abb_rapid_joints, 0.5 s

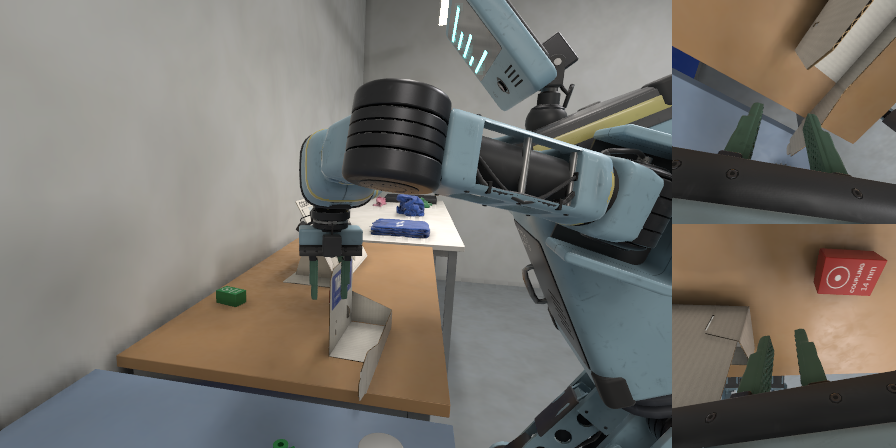R joints 117 22 -99 78 -73 92 41, 515 -121 117, -29 -2 -96, 24 -97 -6, 24. L joints 131 38 -108 109 -80 79 -1, 473 169 159, 0 0 -100, -93 -36 0, 43. Torso joints 421. Base. Camera 281 831 407, 26 -95 -17, -96 -27 2
T_ROB_R: MoveAbsJ [116.9,22.4,-99.4,78.4,-73.2,92.3,40.6], vmax, fine, tool0;
T_ROB_R: g_MoveTo 23.7;
T_ROB_L: MoveAbsJ [131.3,38.4,-107.9,108.8,-80.3,79.0,-1.2], vmax, fine, tool0;
T_ROB_L: g_MoveTo 43.3;
Set_torso [420.5];
Set_base [0.0,0.0,0.0];

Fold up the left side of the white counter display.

T_ROB_R: MoveAbsJ [119.2,32.9,-98.6,112.2,-84.9,84.8,20.2], vmax, fine, tool0;
T_ROB_R: g_MoveTo 33.7;
T_ROB_L: MoveAbsJ [133.5,45.8,-112.0,116.4,-82.1,77.2,45.3], vmax, fine, tool0;
Set_base [0.1,-0.1,0.0];
